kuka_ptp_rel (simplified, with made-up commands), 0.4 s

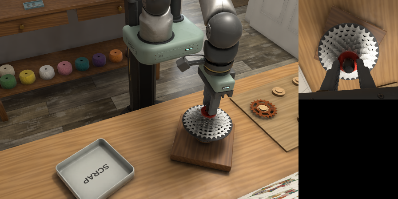R joints 4 39 -13 71 8 71 83, 645 -123 162, 0 0 -100, -99 17 0, 29. Torso joints 453. Base. Camera 1123 -512 711, -68 30 -66, 41 91 0

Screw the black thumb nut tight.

PTP_REL {A1 5.87, A2 -0.58, A3 10.00, A4 0.11, A5 -6.54, A6 -0.33, A7 -44.84}
